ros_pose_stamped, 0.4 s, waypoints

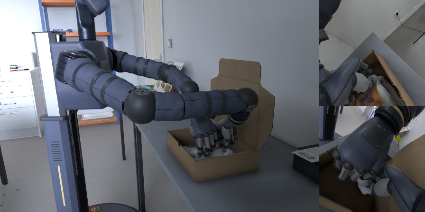R 588 -225 58, 9 0 -100, -33 94 -3, 0, tips 22 49 122, 22 62 127, 4 50 123, -13 50 122, -27 52 109. L 494 -251 59, 7 8 -99, -34 94 6, 2, tips 10 -41 123, 22 -56 126, 3 -60 126, -13 -53 122, -27 -53 109. Base. Camera 419 -1044 433, -7 96 -25, 100 7 -4
right_pose: {position: {x: 0.5877, y: -0.2252, z: 0.0583}, orientation: {x: -0.170, y: 0.984, z: -0.010, w: 0.045}}
right_gripper: {position: 0.0000}
right_thumb: {thumb_x: 0.0223, thumb_y: 0.0485, thumb_z: 0.1215}
right_index: {index_x: 0.0220, index_y: 0.0623, index_z: 0.1275}
right_middle: {middle_x: 0.0044, middle_y: 0.0496, middle_z: 0.1229}
right_ring: {ring_x: -0.0127, ring_y: 0.0503, ring_z: 0.1219}
right_little: {little_x: -0.0274, little_y: 0.0521, little_z: 0.1093}
left_pose: {position: {x: 0.4944, y: -0.2514, z: 0.0593}, orientation: {x: -0.171, y: 0.984, z: 0.036, w: 0.039}}
left_gripper: {position: 0.0022}
left_thumb: {thumb_x: 0.0100, thumb_y: -0.0405, thumb_z: 0.1233}
left_index: {index_x: 0.0219, index_y: -0.0557, index_z: 0.1256}
left_middle: {middle_x: 0.0035, middle_y: -0.0597, middle_z: 0.1263}
left_ring: {ring_x: -0.0128, ring_y: -0.0534, ring_z: 0.1217}
left_little: {little_x: -0.0275, little_y: -0.0531, little_z: 0.1092}
base: {forward: 0.0000, left: 0.0000, turn_left: 0.000}

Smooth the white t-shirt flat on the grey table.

right_pose: {position: {x: 0.5838, y: -0.2153, z: 0.0799}, orientation: {x: -0.169, y: 0.984, z: -0.023, w: 0.050}}
right_gripper: {position: 0.0006}
right_thumb: {thumb_x: 0.0173, thumb_y: 0.0554, thumb_z: 0.1185}
right_index: {index_x: 0.0205, index_y: 0.0467, index_z: 0.1223}
right_middle: {middle_x: 0.0044, middle_y: 0.0505, middle_z: 0.1239}
right_ring: {ring_x: -0.0127, ring_y: 0.0502, ring_z: 0.1219}
right_little: {little_x: -0.0272, little_y: 0.0530, little_z: 0.1094}
left_pose: {position: {x: 0.4908, y: -0.2416, z: 0.0820}, orientation: {x: -0.173, y: 0.983, z: 0.049, w: 0.037}}
left_gripper: {position: 0.0000}
left_thumb: {thumb_x: 0.0160, thumb_y: -0.0556, thumb_z: 0.1183}
left_index: {index_x: 0.0199, index_y: -0.0467, index_z: 0.1226}
left_middle: {middle_x: 0.0041, middle_y: -0.0512, middle_z: 0.1225}
left_ring: {ring_x: -0.0123, ring_y: -0.0504, ring_z: 0.1204}
left_little: {little_x: -0.0275, little_y: -0.0523, little_z: 0.1092}
